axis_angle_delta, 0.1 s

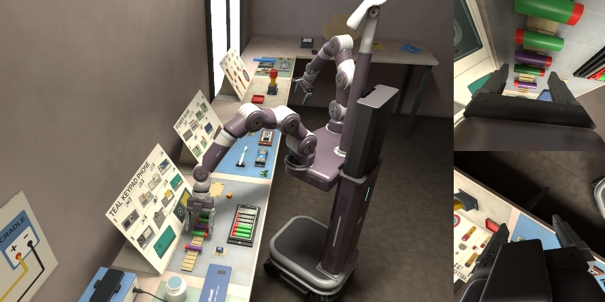R 401 -374 945, 35 -19 -91, -82 41 -40, 94. L 177 697 839, -22 36 -91, -87 -49 2, 82. Base. Camera -509 1263 1795, 57 -60 -56, -74 -67 -2

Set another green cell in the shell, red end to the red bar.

right position: 0.0 0.0 0.0
left position: -0.3 0.3 -0.8; rotation: 0.77 -0.36 -0.53 0.3
base: 0.0 0.0 0.0
